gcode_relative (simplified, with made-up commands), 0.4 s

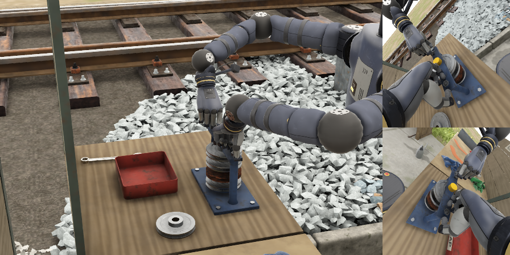R 533 -104 165, 0 -1 -100, -11 99 -1, 19, tips 17 23 106, 17 71 108, 6 43 74, -10 40 66, -21 39 59. L 499 82 167, 0 0 -100, -12 99 0, 18, tips 16 -24 106, 17 -70 107, 6 -43 74, -10 -40 66, -21 -40 59. Base. Camera 715 1505 929, -6 -90 -42, -100 7 -1

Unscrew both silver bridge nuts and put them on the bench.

T1 G91 G1 X-0.1 Y-1.5 Z0.0 A0.2 B-0.2 C-32.8 S18.7
T2 G91 G1 X-1.4 Y-1.0 Z-0.4 A-0.3 B0.1 C-32.5 S18.4
